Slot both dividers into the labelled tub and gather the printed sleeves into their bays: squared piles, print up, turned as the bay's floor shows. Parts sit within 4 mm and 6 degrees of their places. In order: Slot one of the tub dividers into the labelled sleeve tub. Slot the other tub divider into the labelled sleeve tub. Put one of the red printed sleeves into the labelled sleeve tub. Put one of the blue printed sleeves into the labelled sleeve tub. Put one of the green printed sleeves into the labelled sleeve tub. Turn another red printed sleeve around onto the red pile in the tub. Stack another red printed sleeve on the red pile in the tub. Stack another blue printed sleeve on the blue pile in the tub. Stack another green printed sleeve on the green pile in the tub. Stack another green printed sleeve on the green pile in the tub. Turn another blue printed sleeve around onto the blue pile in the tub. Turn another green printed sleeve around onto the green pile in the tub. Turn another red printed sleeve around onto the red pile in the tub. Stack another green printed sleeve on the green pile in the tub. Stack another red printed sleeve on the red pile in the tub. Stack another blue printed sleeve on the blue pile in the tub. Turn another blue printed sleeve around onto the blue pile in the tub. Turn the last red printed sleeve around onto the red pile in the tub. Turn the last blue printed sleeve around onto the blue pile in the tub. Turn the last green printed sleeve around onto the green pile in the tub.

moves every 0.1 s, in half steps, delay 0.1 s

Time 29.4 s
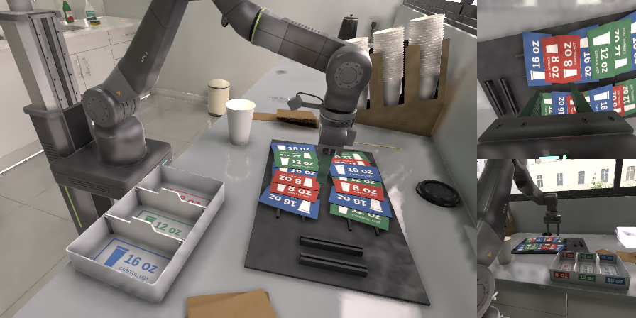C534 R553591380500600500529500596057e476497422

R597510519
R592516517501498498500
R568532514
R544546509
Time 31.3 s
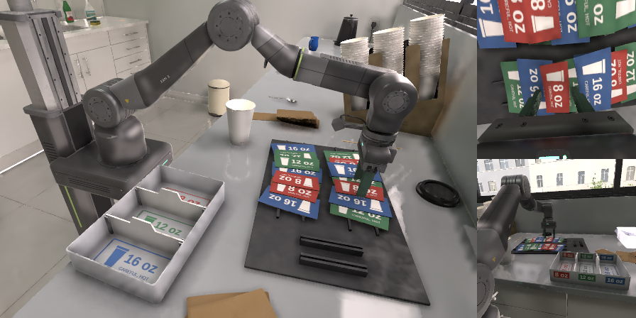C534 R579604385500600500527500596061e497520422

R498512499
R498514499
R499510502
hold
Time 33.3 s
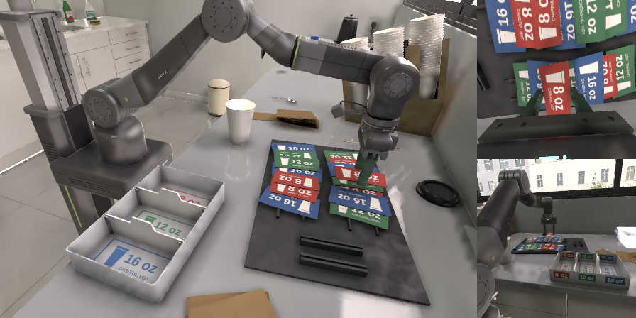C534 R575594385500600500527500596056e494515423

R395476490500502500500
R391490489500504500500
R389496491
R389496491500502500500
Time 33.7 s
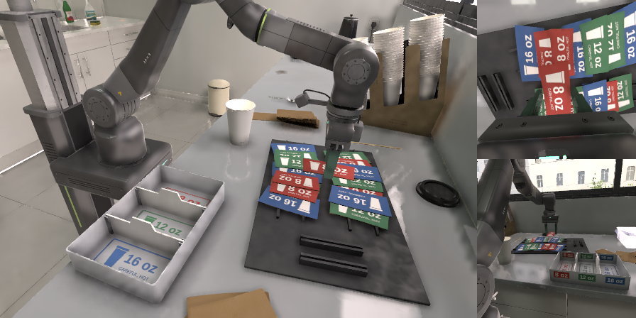C534 R552590382500600500529500596056e478498423

R391496492500502500500
R391496489
R391496489499502502500
R389496491499504502500
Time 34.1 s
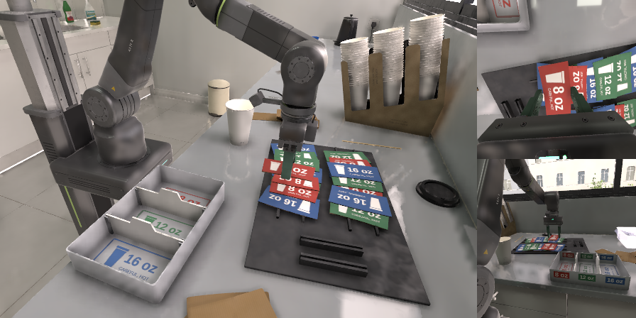C534 R528589380501600500530500595056e462486424

R391496492
R391496492502502501500
R389496491502502501500
R389496491500502500500
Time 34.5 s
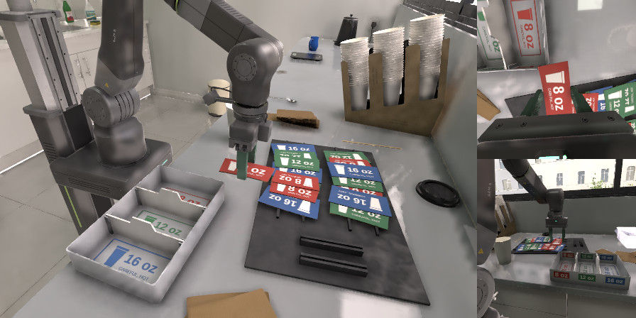C534 R507589378501600500532500595056e446479426

R389496491499502502500
R392498491499504502500
R402502491
R415506494
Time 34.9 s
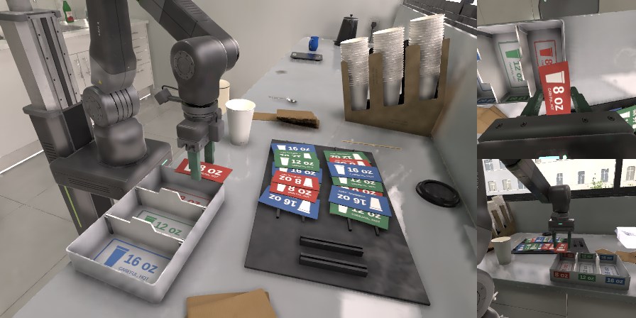C534 R480589375501600500534500594056e432474429

R444516496
R473524499
R490518500
hold
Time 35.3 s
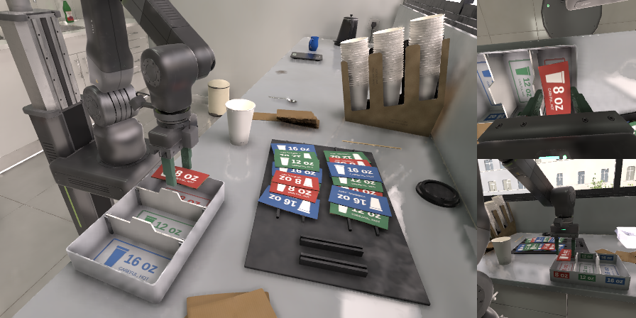C534 R470592375501600500534500594056e427473430

hold
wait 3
R502500501
hold
R502500501
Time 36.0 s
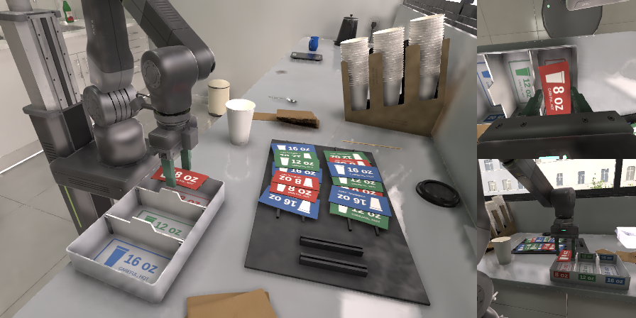C534 R470593375500600500534500594056e427473430

hold
hold
R499508502500502500500
R499518502
R500522500500502500500
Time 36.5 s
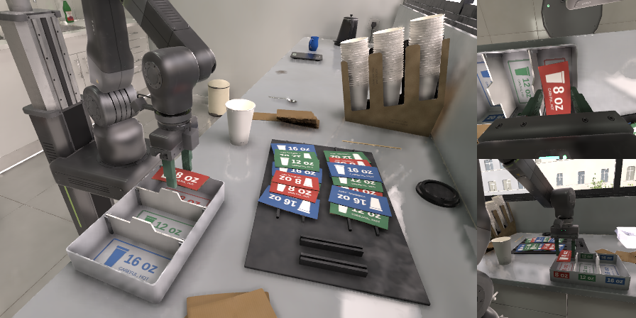C534 R470594375500600500535500594056e428473429

R500524500
R500534500
R500542503
R500544503
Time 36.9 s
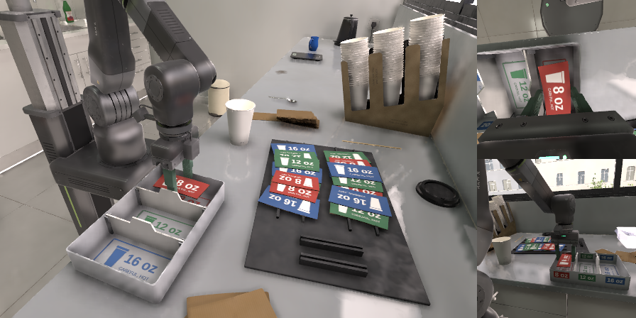C534 R470600374500600500536500593056e432474426

R500542500
R500532500
R499520502500502500503
R499508502
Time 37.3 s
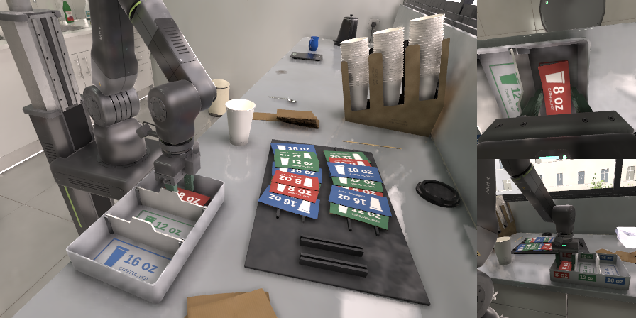C534 R470609374500600500536500593056e438477421

R499502502
hold
hold
hold
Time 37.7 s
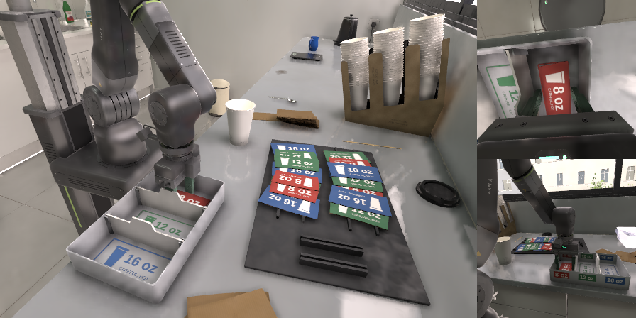C534 R470610375500600500537500593059e439477420

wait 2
R500484500
R500466500
R499446502
R497434503
R499428502
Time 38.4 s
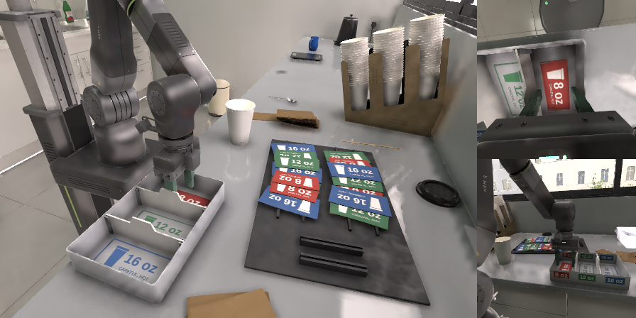C534 R470603374500600500537500593059e434475424

R503428503500498500503
R528436510500496500500
R556448519500496500500
R581474527500494500500
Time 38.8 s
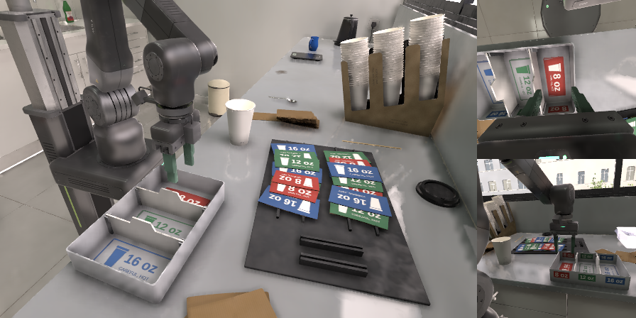C534 R472588375500600500535500594059e426472432

R596496531500494500505
R602506533500494500500
R602508533501494498500
R601508534501494498500
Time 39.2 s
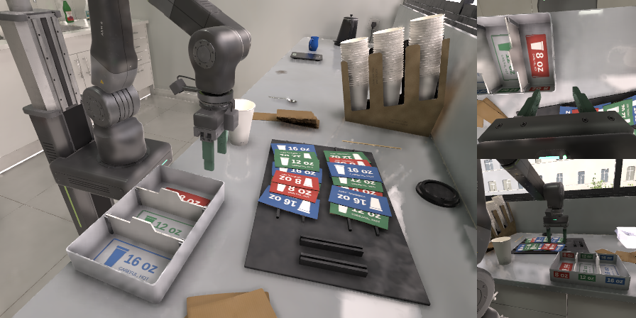C534 R492585382500600499531501595064e434474431

R602506533500492500504
R602506533500492500500
R599506533501494498500
R599506533500494497500
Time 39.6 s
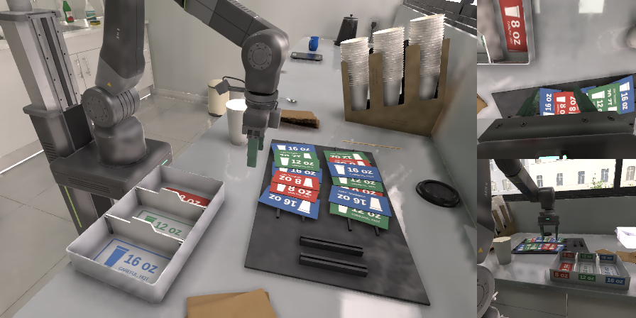C534 R512586388499600500527501596068e449479430

R599506533500494497503
R602506533501494498500
R600506532500494500500
R599506533500494500500
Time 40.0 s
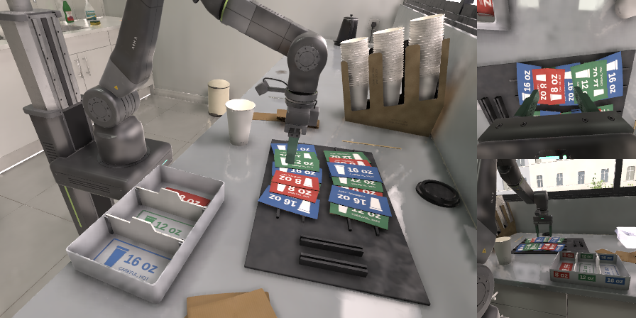C534 R538588396500600500522500598071e464486431

R597506532501494498503
R596514531500492497500
R587524529500494497500
R562540522
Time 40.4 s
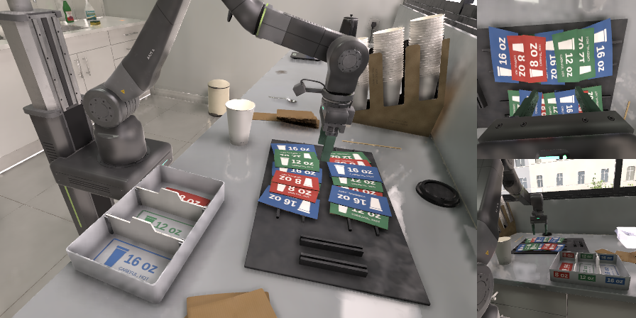C534 R560591403500600500516500599074e479497433

R537552512501498498500
R516550505
R504540501
R498522499
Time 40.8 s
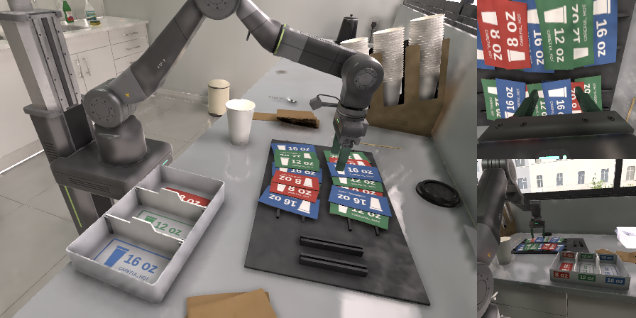C534 R570601407500600500515500599074e489506434

hold
R497498500
hold
hold
hold
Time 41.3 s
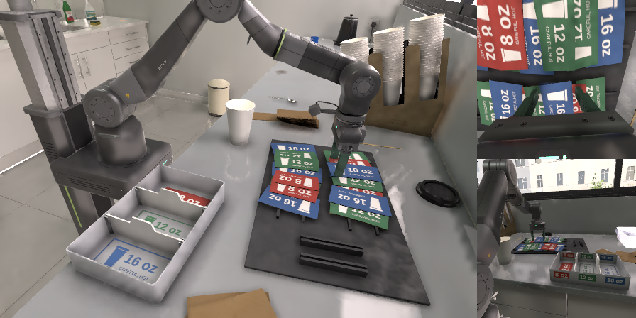C534 R570604407500600500515500599074e489507434

hold
R496498499
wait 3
R498506499
R500512500
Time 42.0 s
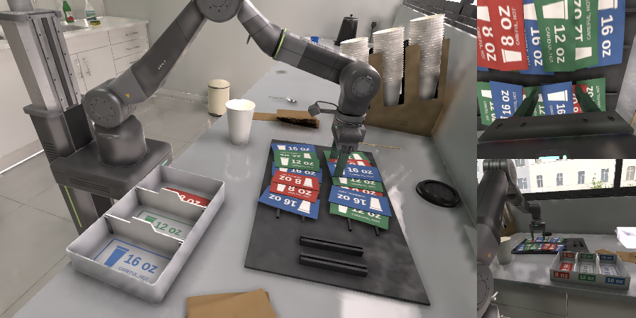C534 R570604407500600500515500599074e489507434

R500514500
R500510500
hold
R497500500
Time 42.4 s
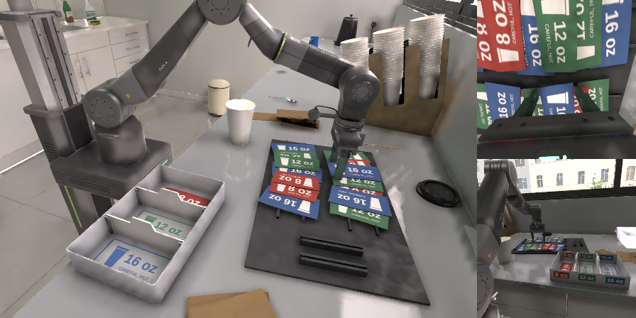C534 R570607406500600500515500599074e490508433

R497500500500500500497
hold
hold
hold
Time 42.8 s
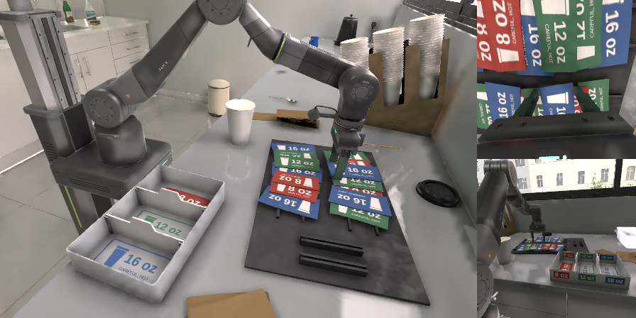C534 R570607406500600500515500599074e490508434

hold
R497500500500500500497
hold
R497500500500500500497
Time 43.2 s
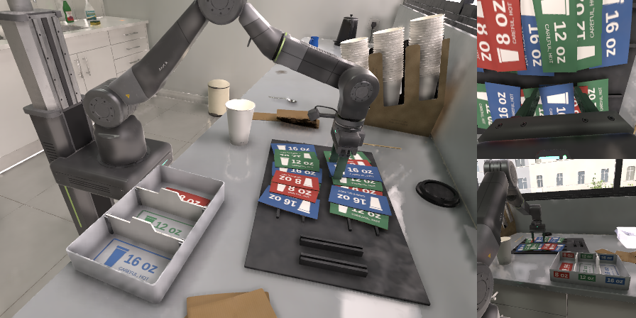C534 R570607406501600500515500599069e490508434

R497498500
R497486500
R498468499
R497440497499500502500
R491420495500502503500
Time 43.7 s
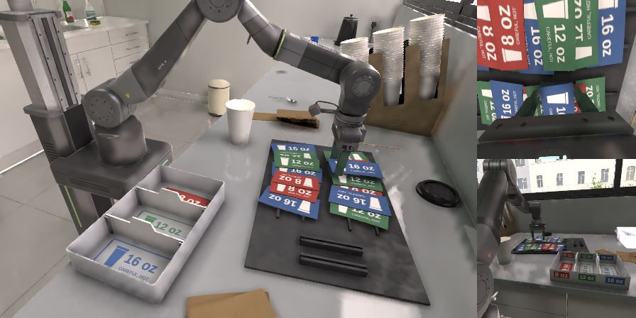C534 R570602406500600500515500599069e489507434

R468416485500504503500
R444422471499504504500
R421448457499504504500
R409476450499504504500
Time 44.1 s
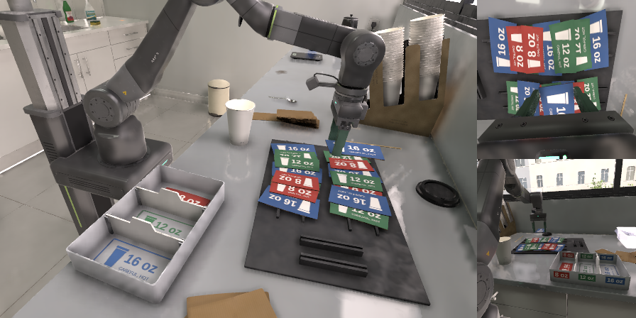C534 R562585402498600499517501598069e482499433

R403492448498504506500
R403496448498504506500
R403498448499504504500
R404498447499504504500
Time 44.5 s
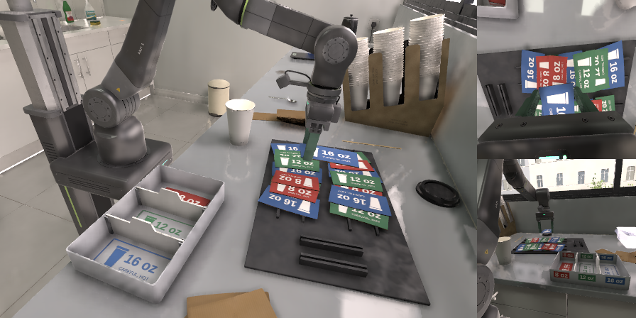C534 R543584392494600498520503598069e469490429

R403496448501504506500
R403496448499506504500
R403496448498506506500
R403496448498504506500
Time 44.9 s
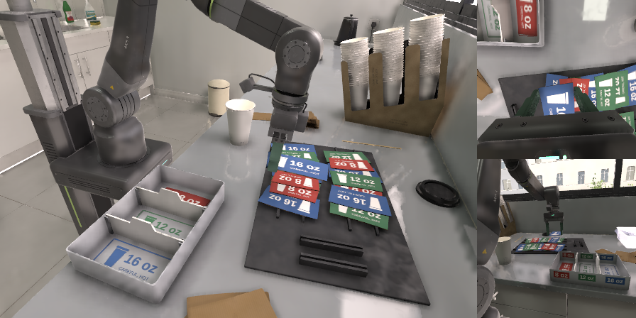C534 R520583378491600499524504597069e457484425

R405498449498504506500
R405498449499504504500
R403496448501504506500
R403496448499504507500
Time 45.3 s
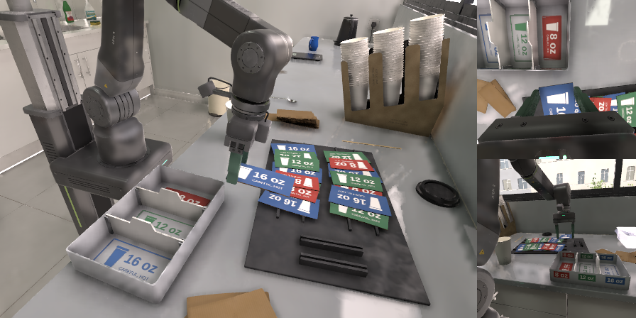C534 R499583366488599499527505596069e448480422

R403496448498504506500
R405496449499504504500
R405496449499506504500
R403498448498506506500
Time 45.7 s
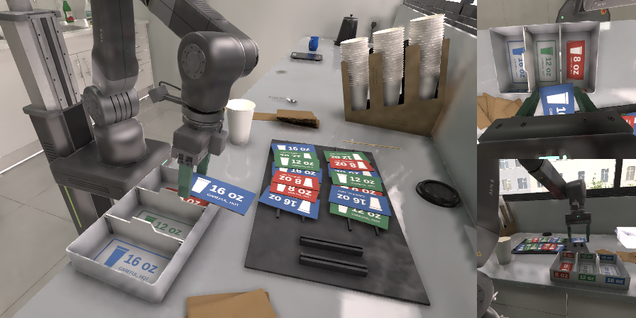C534 R478582355484599499530506595069e439478419

R403498448498504506500
R405496449498504506500
R406496451499504504500
R411500452499504504500
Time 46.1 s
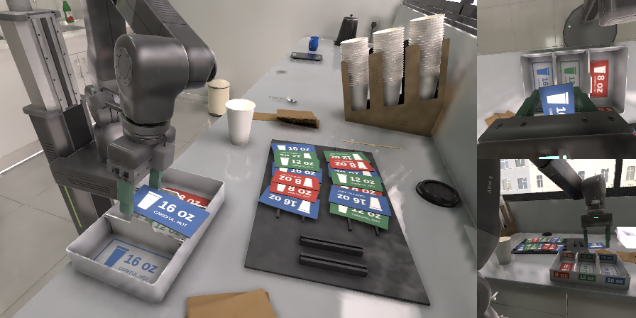C534 R459582344481598499533508594069e433477415

R429512461499504504500
R453526475499502504500
R476538488
R491542498
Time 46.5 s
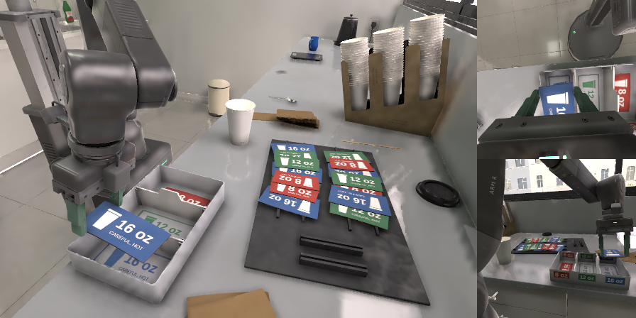C534 R443585335478598500535508593069e430478409

R499542502
R500536503
R500520503
hold
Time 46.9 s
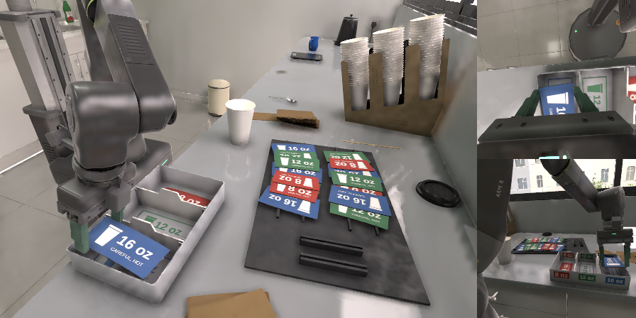C534 R442594335478597499535509593069e433481405

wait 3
R500500503
hold
hold
R500498503
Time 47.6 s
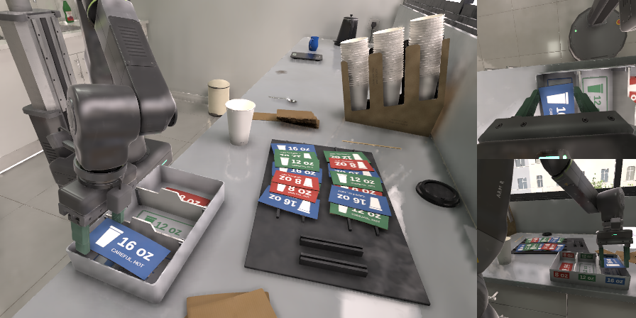C534 R442595335478597499535509593069e433481404

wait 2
R500500503
R499506504
R499510504502500501500
R501506506
R502502507
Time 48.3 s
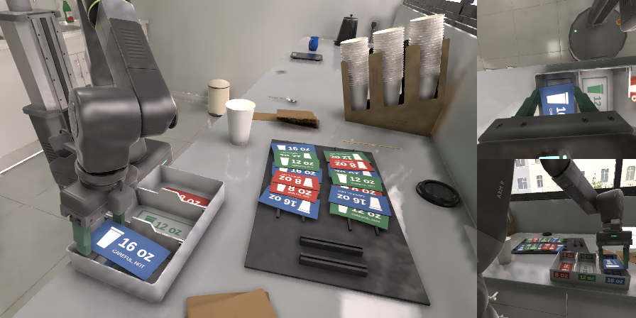C534 R442596335477597499535509593069e433481404

R502504507503500500500
R501506506507500498500
R500508503507500498500
R499510502504500498500
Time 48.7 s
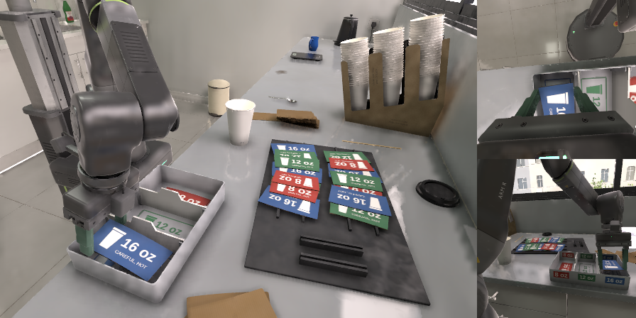C534 R443598336478597502535506594069e434482403

R499510502504500498500
R499508502504500498500
R499508502504500498500
R499508502
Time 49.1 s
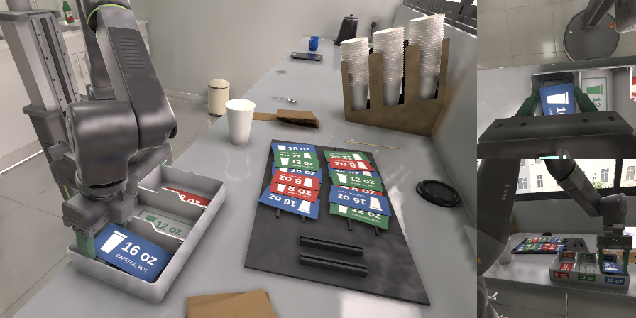C534 R443600336479598506535502594069e435483400

R499508502
R499508502
R499508502
R500510503501500498505
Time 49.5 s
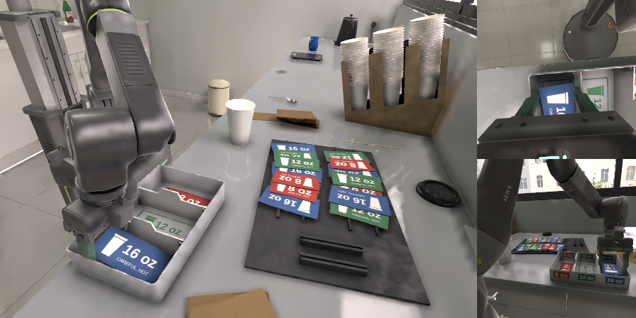C534 R443602336479598507535501594069e435484398

R500508503501500498503
R499502502500500500500
hold
hold
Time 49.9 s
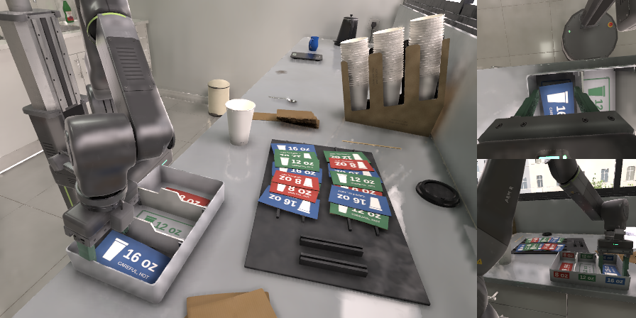C534 R443604336480598508535500594070e435485397

R500498503
hold
hold
R499498502499500502497
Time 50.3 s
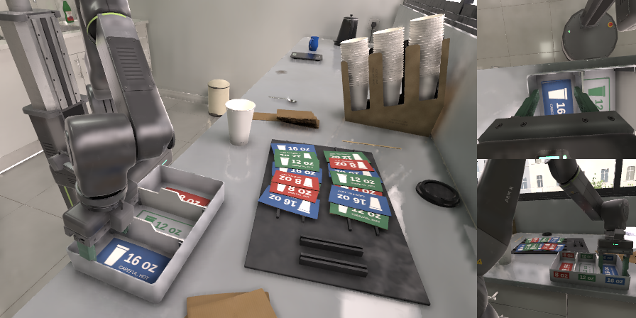C534 R443604336480598508535500594070e435485397

hold
R500498503500500500497
hold
R499494502
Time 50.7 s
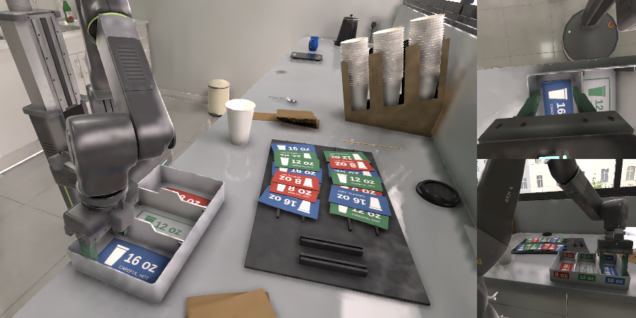C534 R443604336480598508535500594064e436485398

R499480502
R499460502
R500438503
R505426507
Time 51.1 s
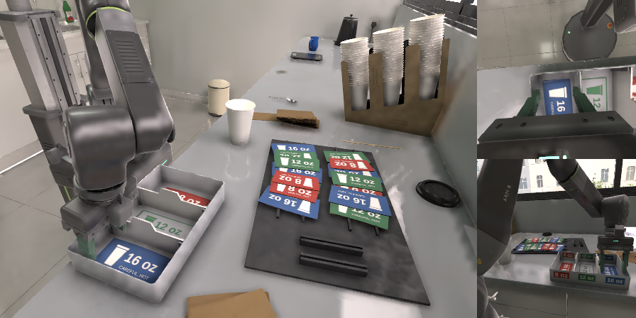C534 R443601336480598508535500594064e434483400

R525432520498498499500
R549448534498496496500
R571474549498496496500
R583494556498496496500
